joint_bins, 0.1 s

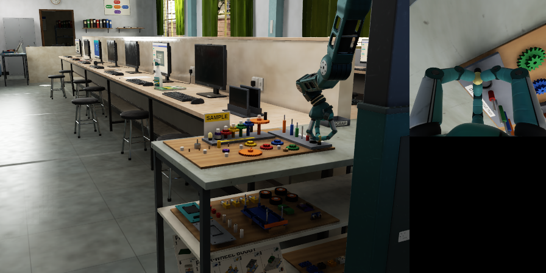R joints 14 16 63 -30 -105 -49, 389 -132 813, 1 -1 -100, 83 56 0, 13, tips 0 -15 135, 13 7 135, -13 8 136. Torso joints 813. Base. Camera -959 968 1241, 89 -38 -24, -40 -92 0

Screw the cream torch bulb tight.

133 133 119 146 121 158 20 128 126 129 130 129 130 125 130 130 128 128 128 128
